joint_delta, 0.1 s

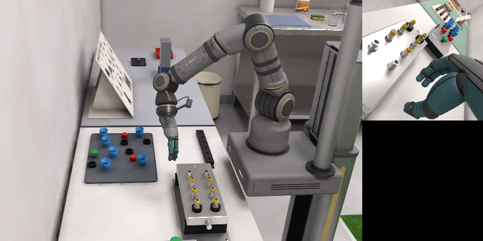R joints -32 19 -38 117 -125 -66 53, 400 92 139, 0 0 -100, -1 100 0, 37, tips 13 15 105, 20 64 105, 6 64 105. Torso joints 547. Base. Camera 546 1198 812, -14 -88 -45, -99 13 5

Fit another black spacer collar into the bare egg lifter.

R586585466426540446470501t500500500i500500500m500500500 B500500500
